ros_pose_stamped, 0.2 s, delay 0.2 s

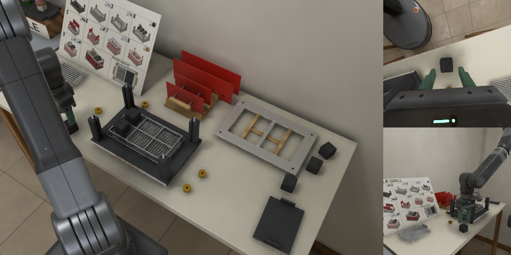R 340 407 72, 0 -1 -100, 20 98 -1, 56. Base. Camera -95 -343 984, 53 33 -78, 55 -84 2
pose: {position: {x: 0.3404, y: 0.4070, z: 0.0723}, orientation: {x: 0.103, y: 0.995, z: -0.003, w: 0.003}}
gripper: {position: 0.0565}
base: {forward: 0.0000, left: 0.0000, turn_left: 0.000}

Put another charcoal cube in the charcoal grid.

pose: {position: {x: 0.3403, y: 0.4063, z: 0.0626}, orientation: {x: 0.107, y: 0.994, z: -0.003, w: 0.002}}
base: {forward: 0.0000, left: 0.0001, turn_left: 0.000}
